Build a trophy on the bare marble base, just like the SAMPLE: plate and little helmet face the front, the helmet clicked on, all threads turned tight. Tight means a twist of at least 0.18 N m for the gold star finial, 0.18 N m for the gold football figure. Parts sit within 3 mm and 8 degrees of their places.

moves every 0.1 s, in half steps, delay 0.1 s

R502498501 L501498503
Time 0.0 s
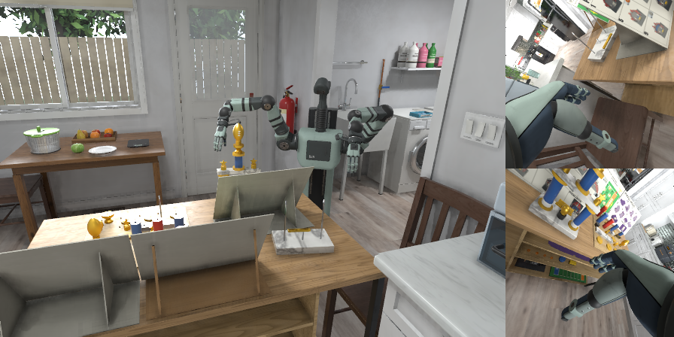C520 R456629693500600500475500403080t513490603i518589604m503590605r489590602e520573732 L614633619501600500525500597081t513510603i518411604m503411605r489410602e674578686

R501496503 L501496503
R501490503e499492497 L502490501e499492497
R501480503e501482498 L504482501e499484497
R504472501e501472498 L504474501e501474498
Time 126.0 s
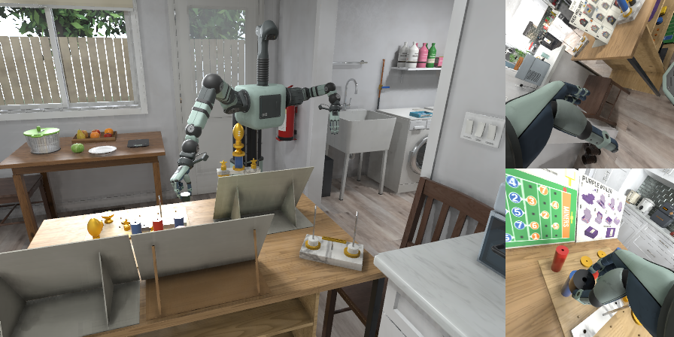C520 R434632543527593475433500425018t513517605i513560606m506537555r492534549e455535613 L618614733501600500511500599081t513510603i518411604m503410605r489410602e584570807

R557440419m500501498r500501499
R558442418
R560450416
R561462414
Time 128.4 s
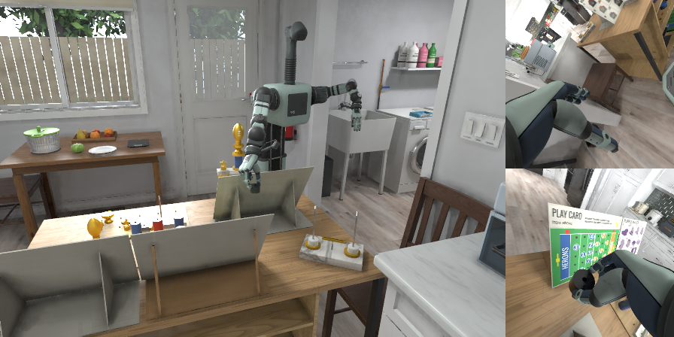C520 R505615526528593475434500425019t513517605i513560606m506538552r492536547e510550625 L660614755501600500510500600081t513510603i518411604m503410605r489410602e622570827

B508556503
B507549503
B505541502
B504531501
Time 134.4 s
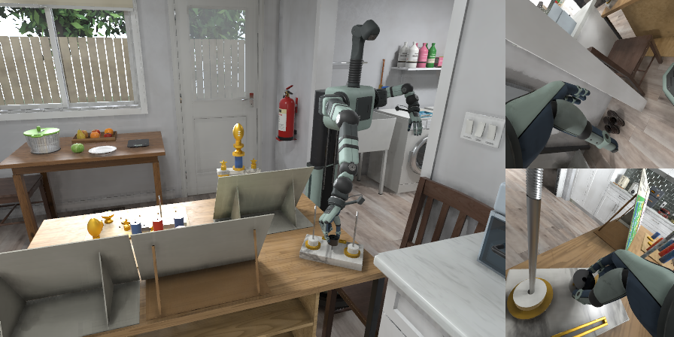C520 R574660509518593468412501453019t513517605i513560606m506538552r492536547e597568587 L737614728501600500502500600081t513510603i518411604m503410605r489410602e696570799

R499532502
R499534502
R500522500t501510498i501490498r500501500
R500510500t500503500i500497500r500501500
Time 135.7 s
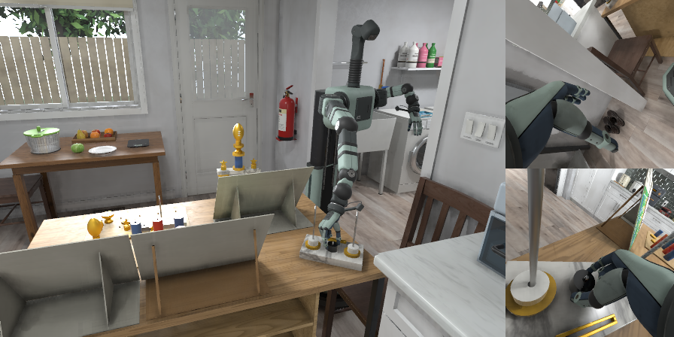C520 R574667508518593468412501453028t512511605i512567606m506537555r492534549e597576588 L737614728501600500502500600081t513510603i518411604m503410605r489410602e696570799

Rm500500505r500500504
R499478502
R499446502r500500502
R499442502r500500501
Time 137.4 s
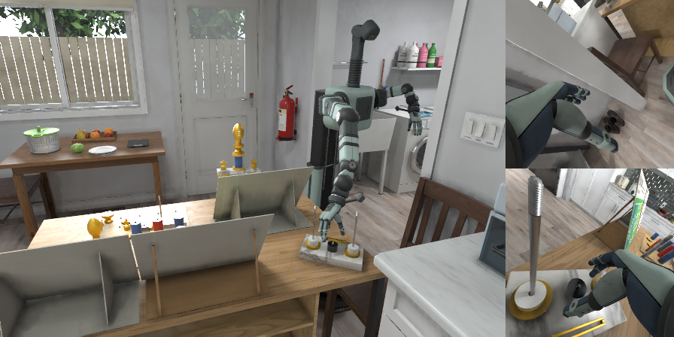C520 R574658509518593468412501453075t512492604i518586605m504575605r492534555e597566587 L737614728501600500502500600081t513510603i518411604m503410605r489410602e696570799

hold
R497496501500498500500t500505501i500497501m500499500
R497464501500496500500t500509501i500491501m500494499e506468500
R499422502501492503500t500512501i500488501m500491500e505426504
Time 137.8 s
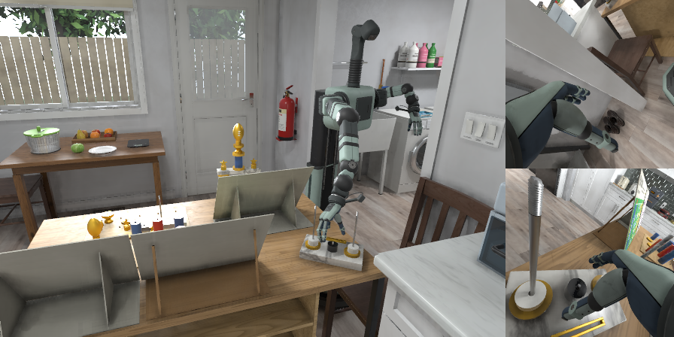C520 R574658509518593468412501452080t512491603i520588604m505589605r492534555e596566587 L737614728501600500502500600081t513510603i518411604m503410605r489410602e696570799

R502394501501488503500t501512501i500488500m500489500e501404509
R499390502501486504500t500512500i500489500m500489500e493406515
R500388500501480504500t500512500i500489500m500489500
R498390499502476507500t500512500i500489500m500489500
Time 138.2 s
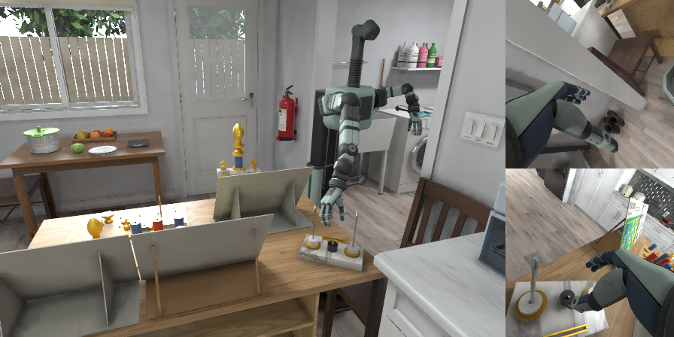C520 R574639508519593469416499446058t513505605i520574605m505577605r492534555e597548589 L737614728501600500502500600081t513510603i518411604m503410605r489410602e696570799

R498398499504470508500t500512500i500489500m500489500
R500408500505466510500t500510500i500489500m500488500
R499418502505464510500t500508500i500495500m500489500
R500426500503464509500t500503500i500495500m500495500
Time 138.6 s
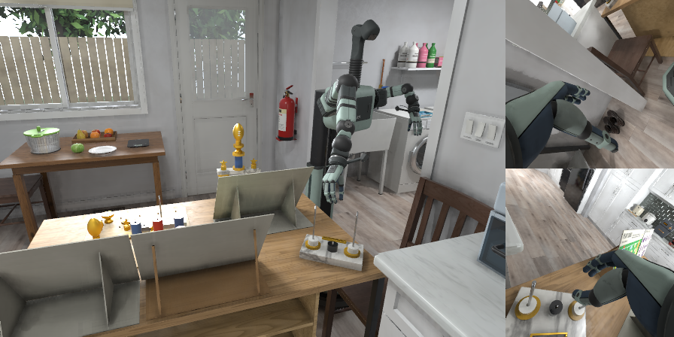C520 R574618508519595475429496429031t512518605i520560605m505564605r492534555e594532595 L737614728501600500502500600081t513510603i518411604m503410605r489410602e696570799

R498434499503464509500t500502500m500496500
R498438499503464509500t501503499i500496499m500498499
R500440500504464508500t500499500i500499500m500499500
R500440500504466508500t500501500i500499500m500499500
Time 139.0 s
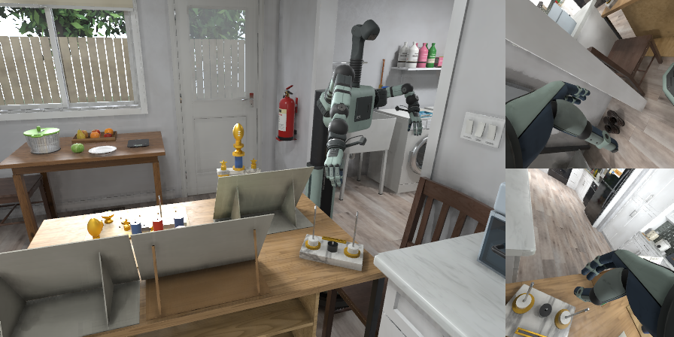C520 R574603509517597483451493413021t512523604i520556605m505557605r492534555e590524599 L737614728501600500502500600081t513510603i518411604m503410605r489410602e696570799

R497460501502476507500t500505499i500498500m500498500r500500499
R497482501t500500501i500501500m500499500r500500501
Rt500499500i500501500
Rr500500501
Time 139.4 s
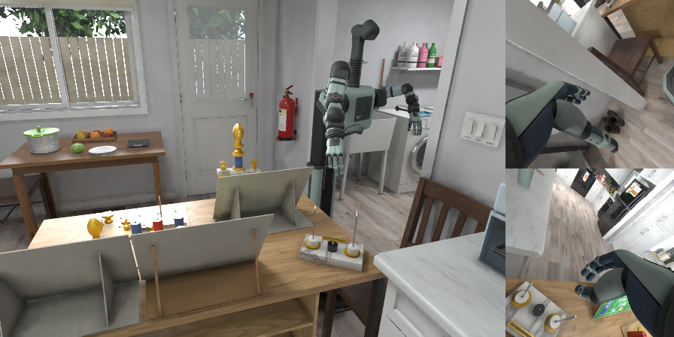C520 R574595509515598487467493406016t513525604i520554605m505555605r492534555e588521602 L737614728501600500502500600081t513510603i518411604m503410605r489410602e696570799

Rt500499500
R499498502
B498500500
B491498499
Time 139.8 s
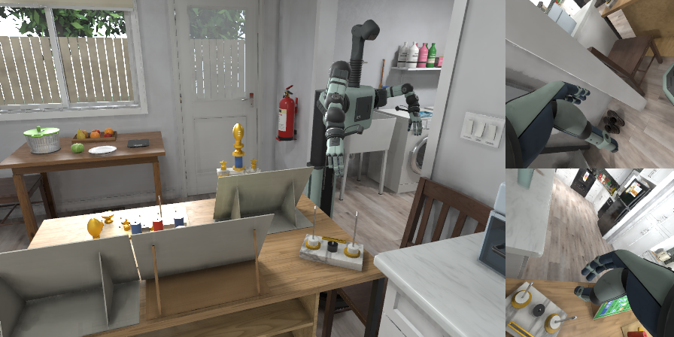C520 R574595509515598487467493406019t512523605i520555605m505555605r492534556e588521602 L737614728501600500502500600081t513510603i518411604m503410605r489410602e696570799

B479496497
B466494496
B454492495
B445490494
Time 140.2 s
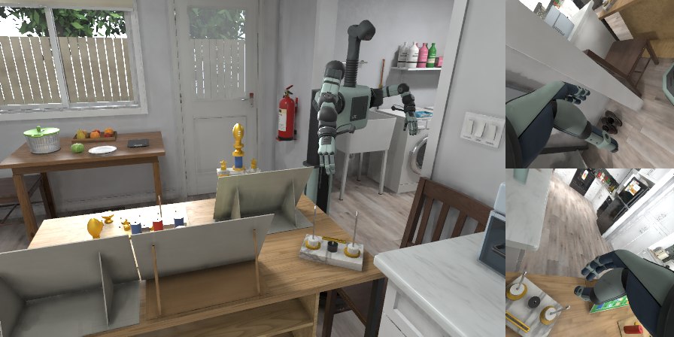C520 R565595515515598487466493406019t512523605i520556605m505555605r492534556e581520607 L730614733500600501503499600081t513510603i518411604m503410605r489410602e690570804

B439490493
B436489493
B435489493
B438489493
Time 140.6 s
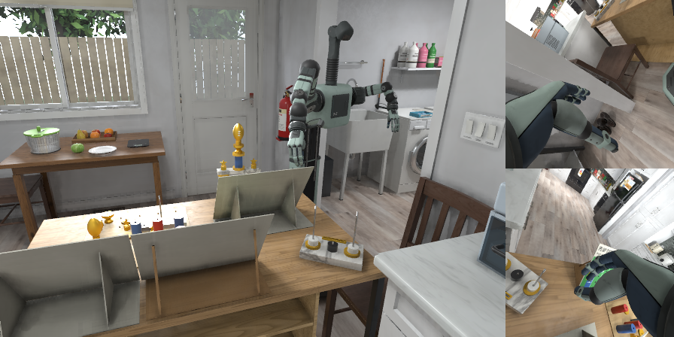C520 R541595535515598486464493407019t512523605i520556605m505555605r492534556e561521625 L710614749501600500505500600081t513510603i518411604m503410605r489410602e673570820

B442490493
B450491494
B460493495
B472495497
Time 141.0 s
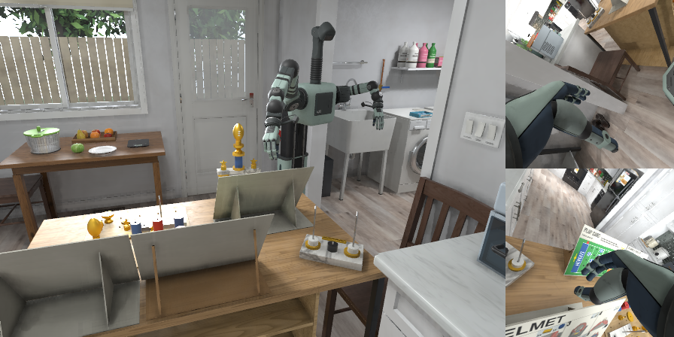C520 R520595552515598486462493408019t512523605i520556605m505555605r492534556e541521642 L693614764501600500507500600081t513510603i518411604m503410605r489410602e658570835

B484498498
B495498500
B499494500
B498488500
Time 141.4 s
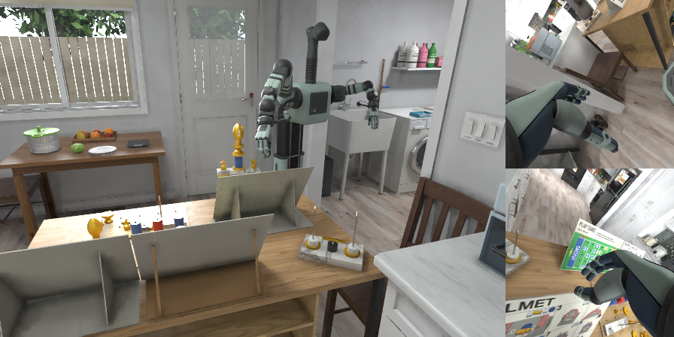C520 R515595556515598486462493408019t512523605i520556605m505555605r492534556e534521648 L689614767501600500508500600081t513510603i518411604m503410605r489410602e652570840

B495481499
B492475499
B490468498
B489463498
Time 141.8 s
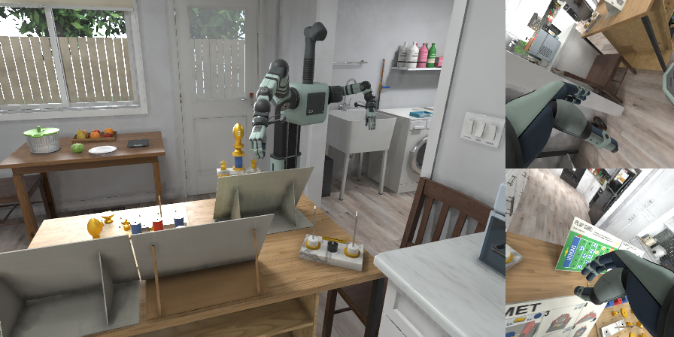C520 R507595553515598486462493408019t512523605i520556605m505555605r492534556e527521646 L681614763500600500508500600081t513510603i518411604m503410605r489410602e645570837

B488457498
B487452498
B486448498
B484444497
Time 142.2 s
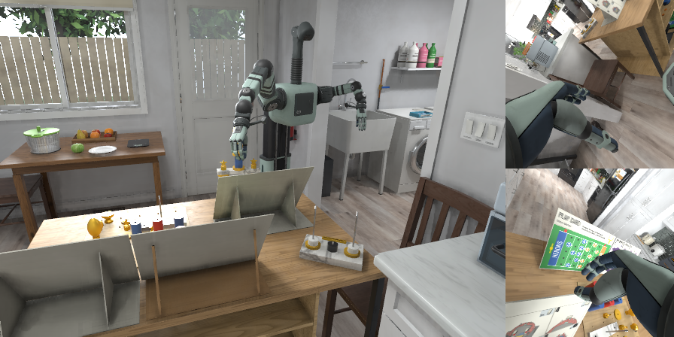C520 R488595547514598486461493408019t512523605i520556605m505555605r492534556e509521640 L663614756500600500508500600081t513510603i518411604m503410605r489410602e629570831

B482440497
B482436497
B481434497
B481431497
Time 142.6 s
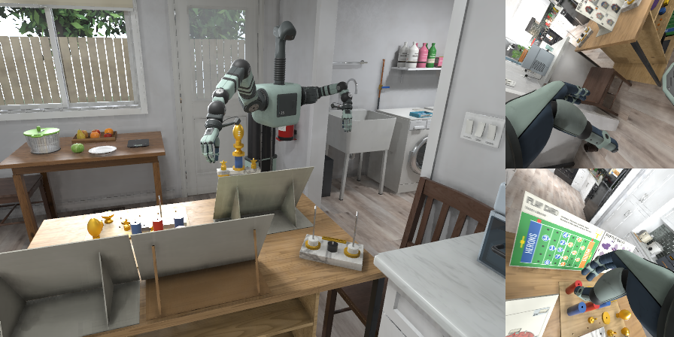C520 R460595539514598486460492408019t512523605i520556605m505555605r492534556e484521632 L638614747501600500509500600081t513510603i518411604m503410605r489410602e605570822

B480430497
B480429497
B480429497
B480430497
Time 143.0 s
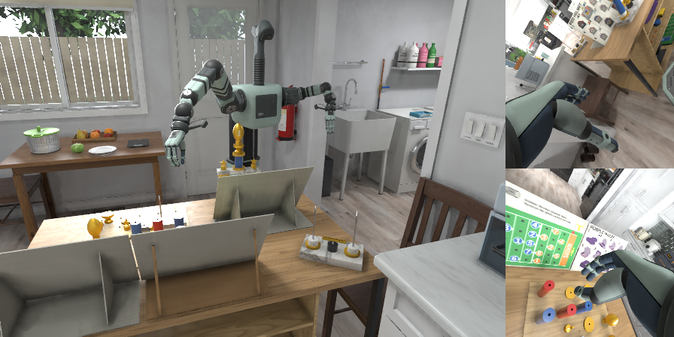C520 R429595529514598486460493409019t512523605i520556605m505555605r492534556e454521622 L609614735501600500510499599081t513510603i518411604m503410605r489410602e577570811

B480431497
B481432497
B482435497
B482437497
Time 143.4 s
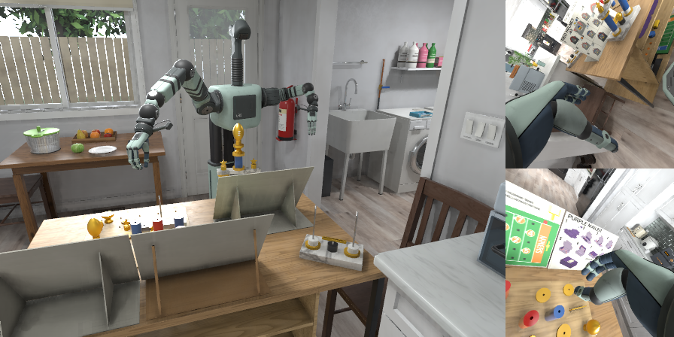C520 R399595521514598486459493409019t512523605i520556605m505555605r492534556e425521613 L580614725501600500511500599081t513510603i518411604m503410605r489410602e549570801

B483441497
B484444498
B485449498
B487454498
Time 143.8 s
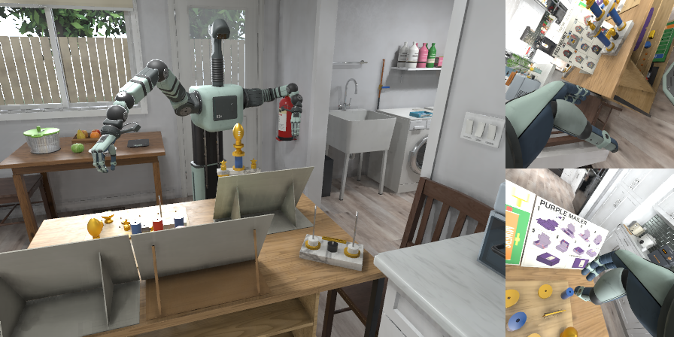C520 R373595513514598486458493409019t512523605i520556605m505555605r492534556e399521606 L556614716501600500512499599081t513510603i518411604m503410605r489410602e525570792

B489459498
B490465498
B492471499
B493477499
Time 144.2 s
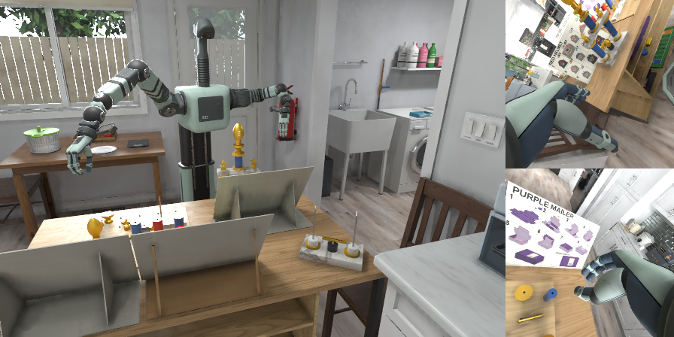C520 R356595509514598486458493410019t512523605i520556605m505555605r492534556e381521600 L539614711501600501512499599081t513510603i518411604m503410605r489410602e508570786

B495483499
B497490499
hold
hold
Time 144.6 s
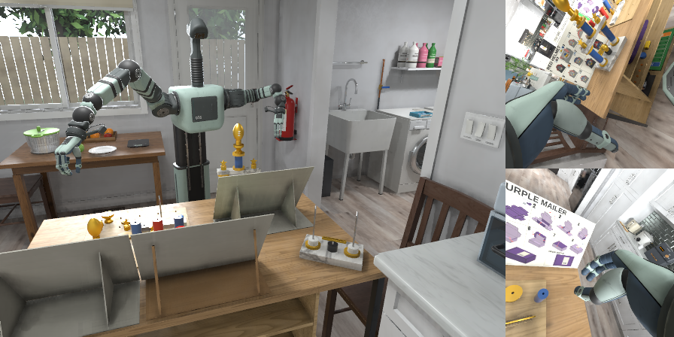C520 R349595507514598486457493410019t512523605i520556605m505555605r492534556e373521598 L533614709501600500513499599081t513510603i518411604m503410605r489410602e501570784

R505502504500498500500
R505536510501486503500
R505576516502474507500
R503600516503468509500
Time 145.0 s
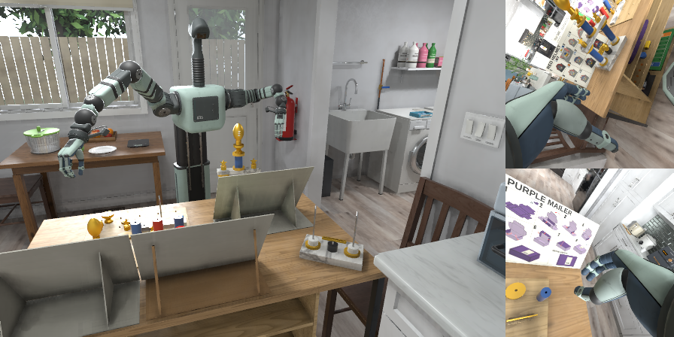C520 R351600508513598487464493407019t512523605i520556605m505555605r492534556e372522598 L534614709500600500513500599081t513510603i518411604m503410605r489410602e500570784

R505604512504466508500
R505606510506466508500
R507604511504466508500
R507604511503466509500
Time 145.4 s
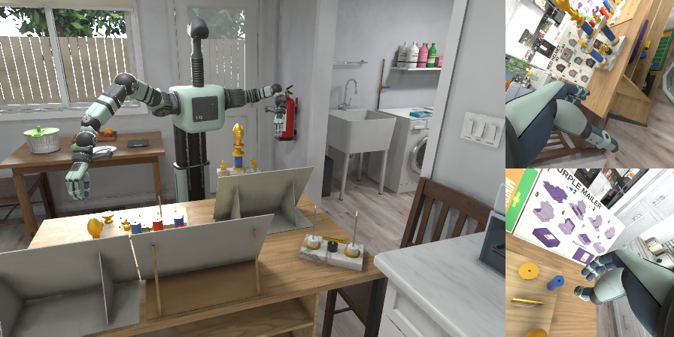C520 R352622510509599493488495401019t512523605i520556605m505555605r492534556e369533592 L534614709501600500513500599081t513510603i518411604m503410605r489410602e500570784

R505602510503468509500
R504602508504468508500
R504604508504466508500
R504606508504466508500
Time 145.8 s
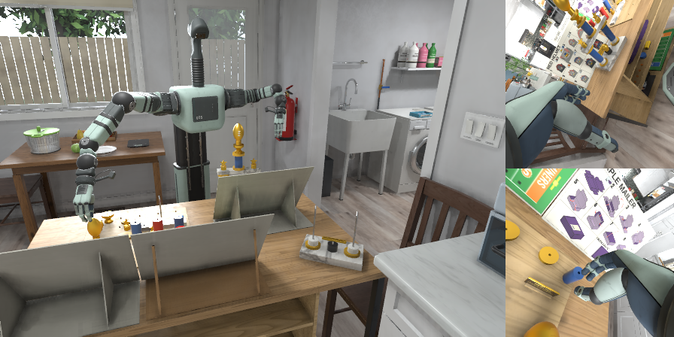C520 R353645512504600498512497401019t512523605i520556605m505555605r492534556e366551587 L534614709501600500513500599081t513510603i518411604m503410605r489410602e500570784

R504598508502468507500
R500560506501480504500
R499520504
hold
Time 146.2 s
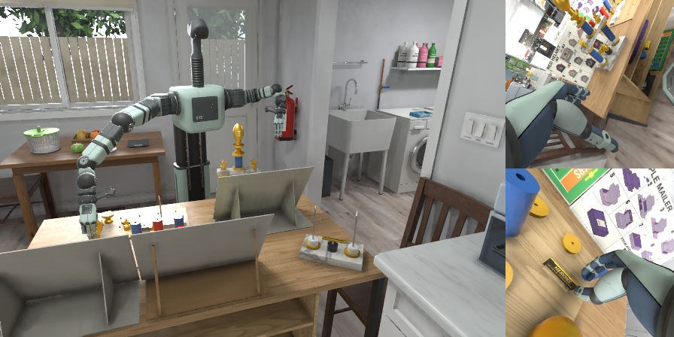C520 R353661513500600500530500405019t512523605i520556605m505555605r492534556e363572587 L533614708501600500513499599081t513510603i518411604m503410605r489410602e500570784

hold
R501498503
hold
R508504502
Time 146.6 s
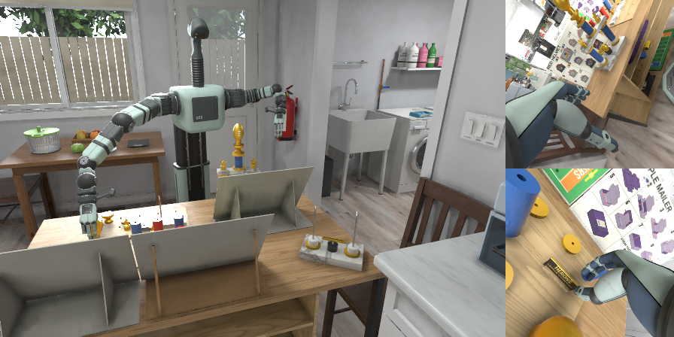C520 R354661513500600500530500405019t512523605i520556605m505555605r492534556e363572587 L534614709501600500513500599081t513510603i518411604m503410605r489410602e500570784

R523512501
R531522501
R529526503500502500500
R518526502t500504500i500497500m500497500
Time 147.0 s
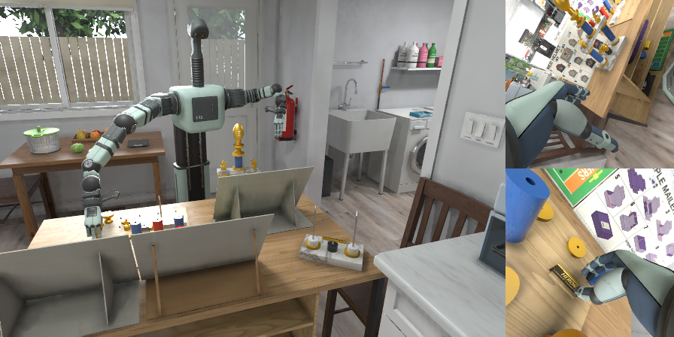C520 R358665513500600500530500405019t512523605i520556605m505555605r492534556e365573586 L534614709501600500513500599081t513510603i518411604m503410605r489410602e500570784

R508526501t500505500i500495500m500496500
R502520501t500505500m500495500
R497510501t500505500i500495500m500495500
R499502502t500505500i500495500m500495500
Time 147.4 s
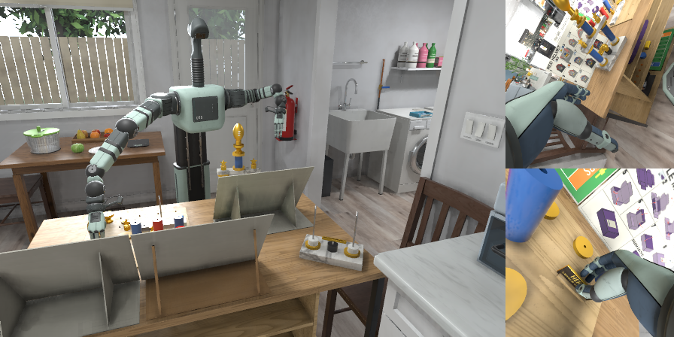C520 R360670513500600500529500404011t513528605i520551605m505551605r492534556e366578587 L534614709501600500513500599081t513510603i518411604m503410605r489410602e500570784

R499500502t500505500i500495500m500495500
R501500503t500505500i500495500m500495500
Rt500505500i500495500m500495500
Rt500502499i500499499m500499499
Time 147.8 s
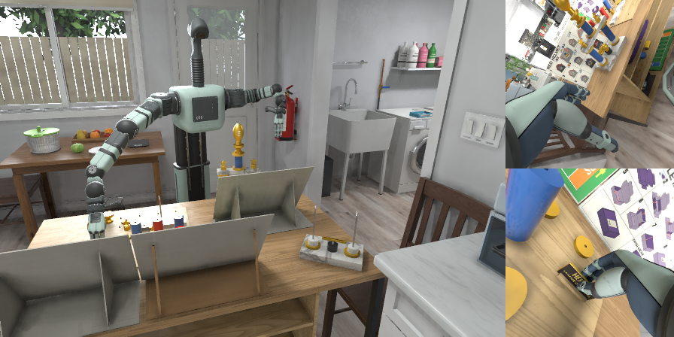C520 R360670513500600500529500404001t513532605i520546606m505546606r492534556e366579587 L534614709501600500513500599081t513510603i518411604m503410605r489410602e500570784

R499500502t501507497i499498498m500498498r500500498
Rt501509496i499498498
R499484502t501509497i499497499m500497499r500500497
R499454502i499496499m500496499
